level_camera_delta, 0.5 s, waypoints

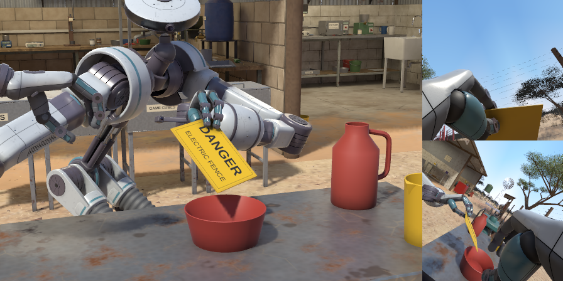R -271 228 1145, 47 86 19, 80 -50 34, 36, tips 21 30 153, 30 86 154, 6 87 154. L -9 277 1397, 18 36 -92, -32 90 29, 0, tips 21 -48 152, 30 -67 155, 5 -67 154. Camera 1303, 0 22 98, 100 1 0

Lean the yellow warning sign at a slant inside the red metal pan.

R500500500501500499500t500499500i500500500m500499500 L487487450510511516500t502487496i499509496m500505498
